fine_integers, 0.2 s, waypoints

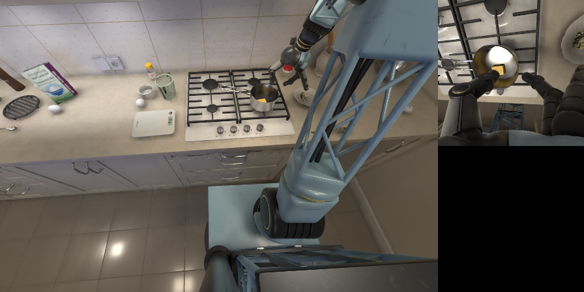R 652 -129 181, 11 14 -98, -11 -98 -15, 46, tips 0 -36 176, 30 124 157, 0 33 178, -30 125 157. Base. Camera 5 199 713, 49 -2 -87, -5 -100 0
65197,-12856,18065,-29848,1740,-1604,4578,0,-3599,17577,3034,12437,15734,0,3309,17769,-3034,12451,15704,0,0,0

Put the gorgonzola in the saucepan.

66155,-17020,17998,-28845,929,-3917,4622,0,-3655,17602,3034,12458,15715,0,3290,17771,-3034,12419,15671,7,1,3
